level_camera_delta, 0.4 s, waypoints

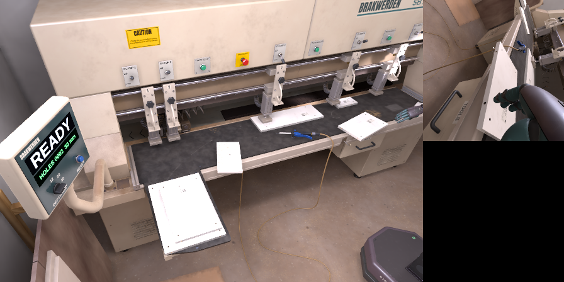R 1422 1236 1727, -18 88 43, -94 -3 -34, 96, tips 15 -12 123, 21 105 124, 4 106 125, -13 107 122, -28 104 102. Base. Camera 1327, 0 64 77, 100 0 0

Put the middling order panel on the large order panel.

R491496469519485487472t500522502i500482501m500483500r500483500l500488506 B500500500
